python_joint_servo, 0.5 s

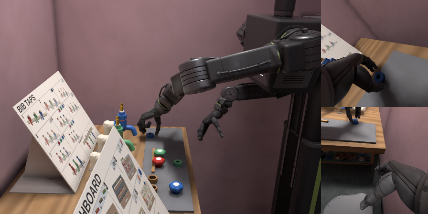R joints -54 2 10 136 24 -55 30, 207 -198 -25, -3 54 -84, 84 -44 -31, 81, tips 13 -10 103, 18 89 104, 3 90 105, -11 90 102, -24 88 86. L joints 77 -1 -115 84 37 -56 87, 474 -137 32, 0 0 -100, -91 42 0, 39, tips 13 -13 105, 20 -65 105, 5 -65 105, -9 -34 55, -18 -33 50. Torso joints 759. Camera 573 1100 570, -11 -94 -33, -99 10 3
right.servo_j([-0.941, 0.040, 0.173, 2.371, 0.420, -0.958, 0.529])
right.gripper.move(0.081)
right.move_thumb(0.013, -0.010, 0.103)
right.move_index(0.018, 0.089, 0.104)
right.move_middle(0.003, 0.090, 0.105)
right.move_ring(-0.011, 0.090, 0.102)
right.move_little(-0.024, 0.088, 0.086)
left.servo_j([1.342, -0.019, -2.001, 1.472, 0.640, -0.977, 1.521])
left.gripper.move(0.039)
left.move_thumb(0.013, -0.013, 0.105)
left.move_index(0.020, -0.065, 0.105)
left.move_middle(0.005, -0.065, 0.105)
left.move_ring(-0.009, -0.034, 0.055)
left.move_little(-0.018, -0.033, 0.050)
torso.move(0.759)

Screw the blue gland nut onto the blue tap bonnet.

right.servo_j([-0.940, 0.040, 0.173, 2.372, 0.420, -0.960, 0.530])
left.servo_j([1.309, -0.023, -2.003, 1.442, 0.610, -0.964, 1.520])
left.gripper.move(0.036)
left.move_thumb(0.013, -0.016, 0.104)
left.move_index(0.020, -0.063, 0.105)
left.move_middle(0.005, -0.063, 0.105)
left.move_little(-0.017, -0.033, 0.050)
